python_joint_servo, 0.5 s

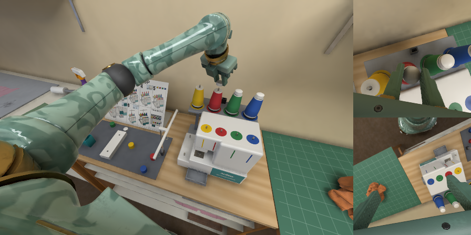R joints 154 29 -96 90 -94 143 -168, 323 -129 644, 0 0 -100, 0 100 0, 110. L joints 86 26 -61 85 95 -107 -114, 625 125 381, 48 -16 -86, -32 -95 0, 27. Torso joints 366. Base. Head 30 45. Camera 127 41 645, 62 35 -70, 50 -87 0
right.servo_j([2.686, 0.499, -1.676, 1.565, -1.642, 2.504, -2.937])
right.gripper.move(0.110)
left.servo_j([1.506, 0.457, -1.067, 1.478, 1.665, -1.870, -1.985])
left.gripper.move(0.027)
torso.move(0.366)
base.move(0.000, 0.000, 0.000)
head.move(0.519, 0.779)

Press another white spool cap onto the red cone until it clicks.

left.servo_j([1.464, 0.466, -1.067, 1.494, 1.620, -1.827, -2.002])
left.gripper.move(0.000)
